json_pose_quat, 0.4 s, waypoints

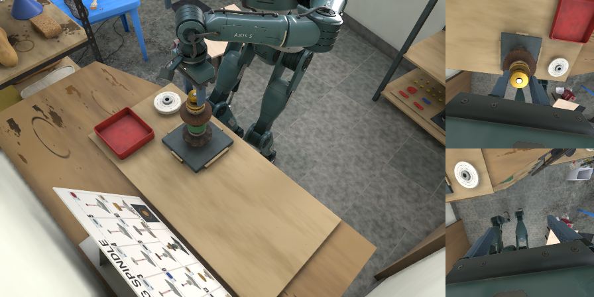R 368 -194 261, 0 0 -100, 0 -100 0, 110. L 563 164 226, 0 0 -100, -17 -99 0, 42. Base. Camera 975 597 857, -44 -35 -83, -66 75 3
{"right": {"position": [0.368, -0.194, 0.261], "rotation": [0.000, -1.000, 0.000, 0.000], "gripper": 0.110}, "left": {"position": [0.563, 0.164, 0.226], "rotation": [0.001, -0.996, 0.085, 0.001], "gripper": 0.042}, "base": [0.000, 0.000, 0.000]}

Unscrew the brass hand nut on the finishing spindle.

{"left": {"rotation": [0.001, -0.994, 0.106, 0.001], "gripper": 0.029}}
